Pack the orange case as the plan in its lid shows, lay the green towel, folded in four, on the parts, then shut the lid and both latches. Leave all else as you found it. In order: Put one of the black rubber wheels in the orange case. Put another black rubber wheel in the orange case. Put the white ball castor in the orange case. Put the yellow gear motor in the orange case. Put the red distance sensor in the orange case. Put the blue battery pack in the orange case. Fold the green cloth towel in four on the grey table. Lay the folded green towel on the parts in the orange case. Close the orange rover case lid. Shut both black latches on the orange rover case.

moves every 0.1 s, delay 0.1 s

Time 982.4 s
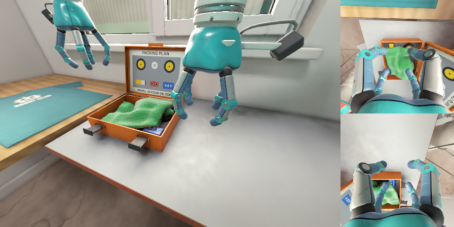C533 R513531299500600500409500458062t500462623i538500623m500538623r462500623e584460298 L439517341500600500458500591061t500538623i537500623m500463623r462500623e390455288 E500533

L490518524
L487524531
L486529534
L488531532501503500500
L492527524502518499500
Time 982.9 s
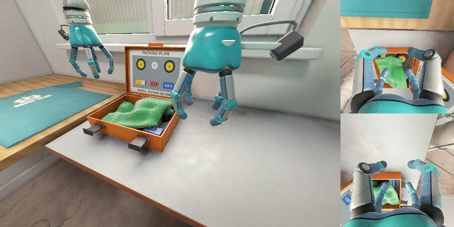C533 R513531299500600500409500458062t500462623i538500623m500538623r462500623e584460298 L434529354500600499458501591061t500538623i537500623m500463623r462500623e397463293 E500533

L496521515504533499500
L498517509505542498500
L499516506505544498500
L500517505505545499500
L500519504506545500500
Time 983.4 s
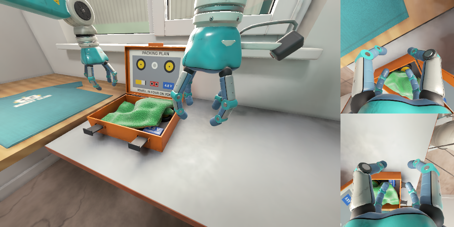C533 R513531299500600500409500458062t500462623i538500623m500538623r462500623e584460298 L432541363505600504515496599061t500538623i537500623m500463623r462500623e401473296 E500533

L500518504506542500500
L500515503506538500500
L501511502505530500500
L501507501504521500500
L500503500502510500500
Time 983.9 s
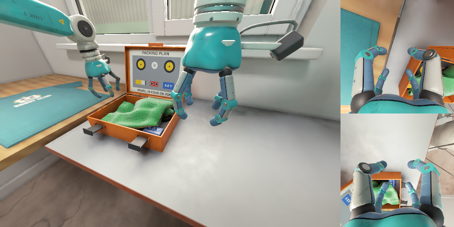C533 R513531299500600500409500458062t500462623i538500623m500538623r462500623e584460298 L432551365510599508576487563061t500538623i537500623m500463623r462500623e401480295 E500533

L500500500
hold
hold
hold
R498500508502501502500t500504500i495500500m500495500r505500500 L502490495t500495500i495500500m500506500r505500500
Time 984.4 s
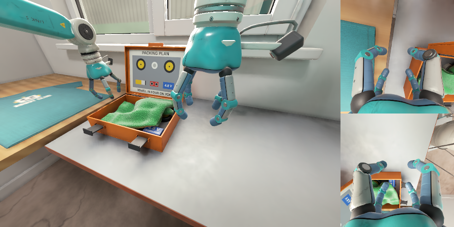C533 R513531299500600500409500458062t500462623i538500623m500538623r462500623e584460298 L432552366511599509582486556061t500538623i537500623m500463623r462500623e401481295 E500533

R494503518503502505500 L505481491
R490505529505504509500t500504500i495500500m500495500r505500500 L511472487t500495500i495500500r505500500
R487507537506505512500t500504500i495500500m500495500r505500500 L517469483499497500500t500496500i495500500m500504500r505500500
R485508543507506514500t500501500i498500500m500498500r502500500 L520476483497482500500t500494499i491500498m500510497r509500498
R485509545507506515500t500508498i488500497m500489497r512500497 L520488485495466499500t500498500i498500500m500502500r502500500
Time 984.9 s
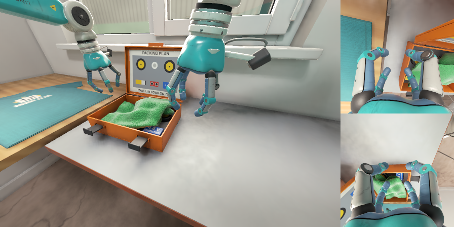C533 R509534311488599506407491463052t500467623i532500623m500532623r468500623e585464298 L437542361510599509581486558050t500532623i532500623m500469623r468500623e397474294 E500533

R485509544507506514500t500502500i499500500m500499500r502500500 L521497487494457499500t500494498i491500497m500509497r509500497
R486508540507506513500t500505499i491500498m500492498r509500498e497516501 L522501487493456500500t500501501i502500501m500497501r498500501
R489505530505504510500t500499501i504500501m500503501r496500501 L524503487494456501500
R493503519503502507500t500499501m500503501 L524504487495456501500t500503501
R497501509502502504500t500498501i505500501r495500501 L523503487496458501500e517495506
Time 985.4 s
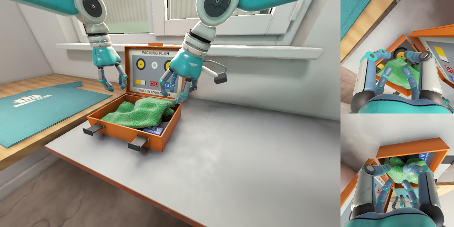C533 R501538333466592519408473471039t500472622i525500622m500525622r475500622e585473298 L448540354505600504521495598042t500528623i527500622m500473622r472500622e401471296 E500533

R499499503 L521502489497462502500e518496506
L516501491498471502500m500499500
L510502494498480501500
L504500497499489500500
hold
